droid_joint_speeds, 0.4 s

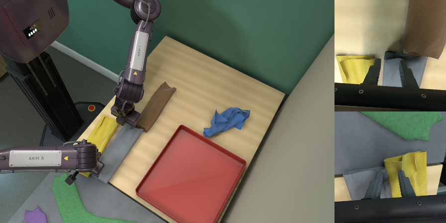R joints 52 43 -83 85 -76 -18 36, 390 -219 832, -19 1 -98, -98 -4 19, 30. L joints 64 12 -103 77 -69 -16 67, 394 15 832, -9 0 -100, 100 4 -9, 35. Torso joints 858. Base. Camera 817 -381 1957, -24 42 -88, 85 53 2

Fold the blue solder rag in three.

[0.10, 0.02, -0.18, 0.06, 0.04, 0.10, 0.08, 0.73, 0.00, -0.04, 0.01, -0.08, -0.06, 0.09, -0.02, 0.68, 0.001, 0.000, 0.000, 0.000]
